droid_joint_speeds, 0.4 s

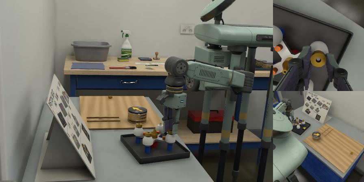R joints -105 101 78 89 -101 -102 163, 501 463 953, 0 0 -100, -50 87 0, 24. Torso joints 618. Base. Camera 874 1636 1415, -18 -95 -25, -98 18 5

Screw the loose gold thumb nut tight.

[0.00, -0.01, -0.01, 0.00, 0.01, -0.01, 0.13, 0.85, 0.000, 0.000, 0.000, 0.000]
